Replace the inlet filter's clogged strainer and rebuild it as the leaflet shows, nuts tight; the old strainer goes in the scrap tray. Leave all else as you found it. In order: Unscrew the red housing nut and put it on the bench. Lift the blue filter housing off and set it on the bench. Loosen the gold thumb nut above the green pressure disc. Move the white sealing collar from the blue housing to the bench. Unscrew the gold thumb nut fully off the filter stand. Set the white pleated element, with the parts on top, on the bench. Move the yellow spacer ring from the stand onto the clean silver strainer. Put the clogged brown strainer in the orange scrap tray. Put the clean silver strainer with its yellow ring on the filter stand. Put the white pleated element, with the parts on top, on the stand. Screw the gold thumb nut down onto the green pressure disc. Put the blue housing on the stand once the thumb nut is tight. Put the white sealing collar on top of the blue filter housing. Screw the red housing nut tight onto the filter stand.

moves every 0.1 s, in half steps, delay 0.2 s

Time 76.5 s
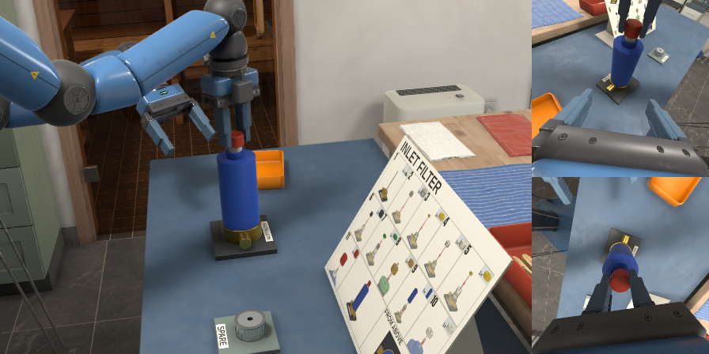C526 R477618541500600500571500571032e419573488 L454628567554562442427500432094e361598550

R500494500500390500500
R500494500500390500500
R500494500500390500500
R500494500500390500500
R500494500500390500500
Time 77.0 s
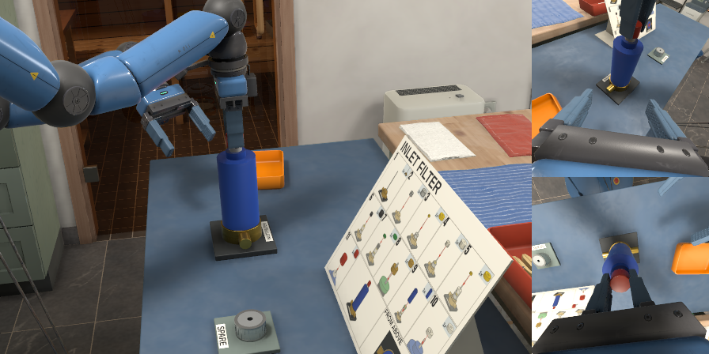C526 R477618541500600500474500597032e419573488 L454628567554562442427500432094e361598550

R500494500500388500500
R500492500500388500500
R500492500500390500500
R500492500500390500500
R500492500500390500500
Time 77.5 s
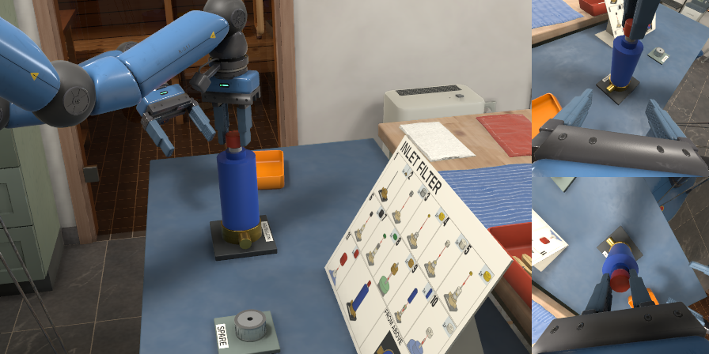C526 R478618541500600500403500525032e419573488 L454628567554562442427500432094e361598550

R500492500500390500500
R500492500500390500500
R500490500500390500500
R498494500500388500500
R498502500500388500500
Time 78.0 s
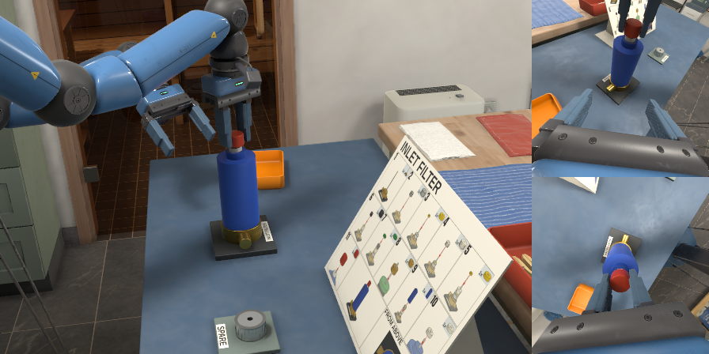C526 R478617541500600500429500429032e419572488 L454628567554562442427500432094e361598550

R498502500500390500500
R500500498500390500500
R500500498500398500500
R498500498500436500500
hold
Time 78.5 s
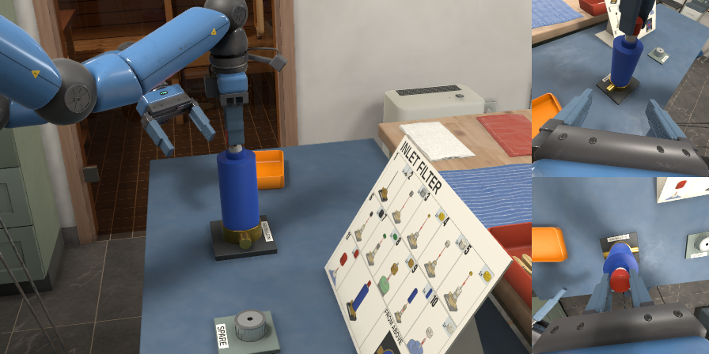C526 R478616541500600500526500403032e419572488 L454628567554562442427500432094e361598550

hold
R500500500500500500500
hold
R500496500
R500484500
R500472498500502500500
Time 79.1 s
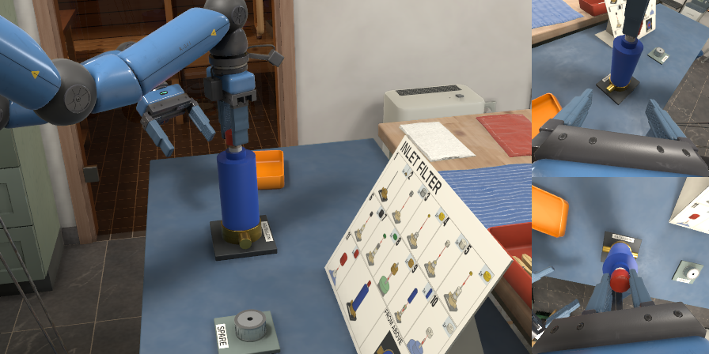C526 R478616541500600500552500415032e419572488 L454628567554562442427500432094e361598550

R504470492500514500500
R506474484500526500500
R508482480500532500500
R508494478500536500500
R511502476500536500500
